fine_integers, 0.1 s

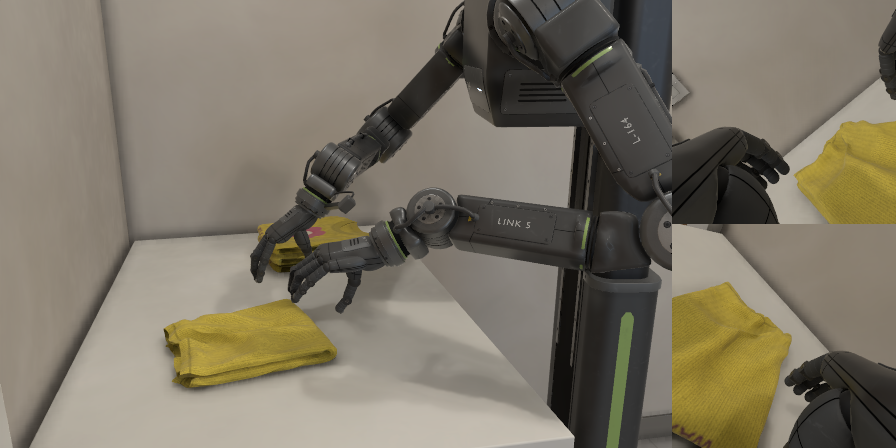R 436 32 85, 1 1 -100, 93 37 1, 81, tips 13 -11 103, 17 89 104, 3 90 105, -11 90 102, -23 87 86. L 364 214 117, 41 -5 -91, -91 -12 -41, 55, tips 12 -6 105, 17 -73 105, 3 -73 105, -11 -74 103, -24 -75 91. Base. Camera 282 1030 464, 6 -96 -28, -100 -6 -2
43627,3235,8545,17628,25983,125,8060,1252,-1074,10316,1734,8921,10381,320,8987,10525,-1075,8997,10216,-2336,8729,8606,36352,21356,11732,-21281,19005,-5154,5482,1215,-564,10453,1740,-7293,10542,332,-7319,10530,-1054,-7377,10256,-2354,-7547,9125,0,0,0

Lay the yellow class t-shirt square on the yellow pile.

43719,3301,8527,17633,25988,88,8031,1233,-1023,10323,1727,8909,10385,314,8978,10528,-1081,8988,10221,-2339,8799,8611,36440,21414,11697,-21298,19024,-5144,5474,1232,-571,10405,1747,-7340,10545,330,-7344,10526,-1057,-7399,10256,-2351,-7601,9136,-1814,91,-623
